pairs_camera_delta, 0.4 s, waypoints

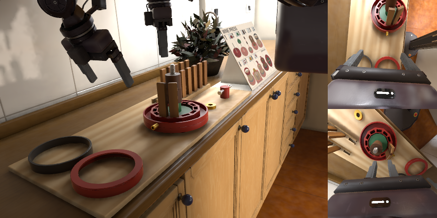R -2 -166 775, 7 93 35, 13 34 -93, 31. L -130 -72 637, 32 68 66, 83 14 -54, 110. Base. Camera 360, -7 -93 -35

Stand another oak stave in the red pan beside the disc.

R: position x=-12 y=-30 z=+101 rotation rx=-1.6 ry=-18.3 rz=-7.0 grip=+2 | L: position x=-1 y=+0 z=+1 rotation rx=-0.1 ry=+0.0 rz=+0.1 | base forward=+0 left=+0 turn_left=+0.0
